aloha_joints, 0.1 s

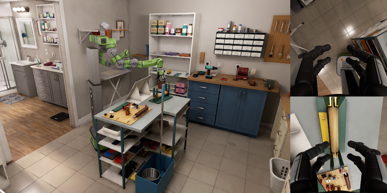R joints 32 32 51 17 33 -115 74, 575 -536 230, 5 -13 -99, 36 -92 14, 43, tips 19 -30 146, 18 30 147, -18 30 146, -18 -30 147. L joints 1 -33 85 72 126 140 -145, 485 202 265, 26 0 -97, 0 -100 0, 38, tips 18 27 147, 18 -27 147, -18 -28 147, -18 27 147. Torso joints 818. Base. Camera -668 -2449 896, 44 83 -35, 88 -47 1
[0.011, -0.574, 1.486, 1.254, 2.197, 2.446, -2.523, 0.30, 0.018, 0.027, 0.147, 0.018, -0.027, 0.147, -0.018, -0.028, 0.147, -0.018, 0.027, 0.147, 0.566, 0.562, 0.898, 0.300, 0.582, -2.010, 1.285, 0.34, 0.019, -0.030, 0.146, 0.018, 0.030, 0.147, -0.018, 0.030, 0.146, -0.018, -0.030, 0.147, 0.818, 0.000, 0.000, 0.000]

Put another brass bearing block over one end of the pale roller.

[0.011, -0.577, 1.489, 1.256, 2.197, 2.448, -2.523, 0.30, 0.018, 0.027, 0.147, 0.018, -0.026, 0.147, -0.018, -0.028, 0.147, -0.018, 0.027, 0.147, 0.638, 0.440, 1.057, 0.315, 0.642, -2.119, 1.246, 0.23, 0.019, -0.021, 0.144, 0.018, 0.016, 0.143, -0.018, 0.017, 0.143, -0.018, -0.016, 0.143, 0.817, 0.000, 0.000, 0.000]
